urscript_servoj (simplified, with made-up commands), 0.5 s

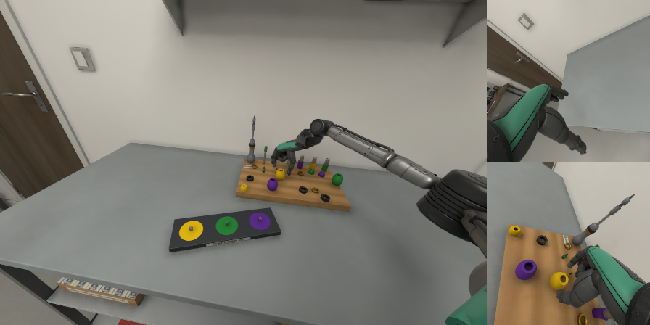R joints 85 63 -71 74 94 -60 -20, 621 -390 86, 0 0 -100, 90 44 0, 33, tips 15 13 124, 15 80 125, 6 43 74, -10 40 66, -22 39 60. L joints 86 66 -39 106 74 -98 30, 507 329 287, 0 0 -100, -100 0 0, 96, tips 15 12 123, 21 -106 124, 4 -106 125, -13 -107 122, -28 -104 102. Torso joints 226. Base. Head -20 23. Camera 153 -32 437, 80 -32 -51, -35 -94 5
right: servoj([1.4831, 1.1082, -1.2313, 1.2851, 1.6428, -1.0456, -0.3487])
right: rq_move(166)
right: set_thumb([0.015, 0.013, 0.124])
right: set_index([0.015, 0.080, 0.125])
right: set_middle([0.006, 0.043, 0.074])
right: set_ring([-0.010, 0.040, 0.066])
right: set_little([-0.022, 0.039, 0.060])
left: servoj([1.4948, 1.1547, -0.6784, 1.8422, 1.2848, -1.7170, 0.5179])
left: rq_move(0)
left: set_thumb([0.015, 0.012, 0.123])
left: set_index([0.021, -0.106, 0.124])
left: set_middle([0.004, -0.106, 0.125])
left: set_ring([-0.013, -0.107, 0.122])
left: set_little([-0.028, -0.104, 0.102])
set_torso([0.226])
set_base([0.000, 0.000, 0.0000])
set_head([-0.3572, 0.4013])

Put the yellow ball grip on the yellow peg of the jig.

right: servoj([1.4285, 1.1049, -1.2346, 1.2800, 1.6438, -0.9897, -0.3652])
right: set_little([-0.020, 0.039, 0.060])
set_base([0.000, 0.000, 0.0001])
